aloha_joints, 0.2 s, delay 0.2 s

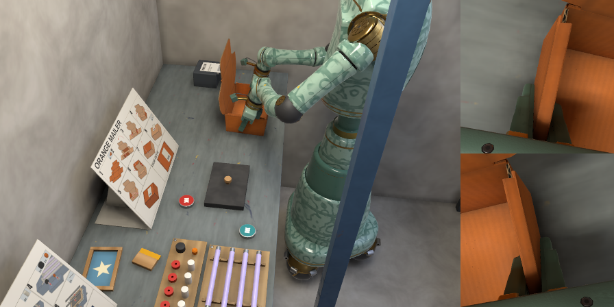R joints 6 2 -19 94 24 -93 48, 425 -149 835, 33 -1 -94, -2 -100 0, 9. L joints 47 22 -88 87 51 -81 99, 429 81 832, 34 0 -94, -2 -100 0, 9. Torso joints 458. Base. Camera 252 1500 1968, 12 -74 -67, -99 -16 1
[0.820, 0.380, -1.531, 1.520, 0.885, -1.417, 1.725, 0.08, 0.103, 0.030, -0.329, 1.635, 0.417, -1.628, 0.841, 0.08, 0.458, 0.000, 0.000, 0.000]

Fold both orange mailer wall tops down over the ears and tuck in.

[0.799, 0.357, -1.543, 1.448, 0.830, -1.348, 1.693, 0.07, 0.114, 0.046, -0.351, 1.554, 0.386, -1.526, 0.827, 0.07, 0.457, 0.000, 0.000, 0.000]
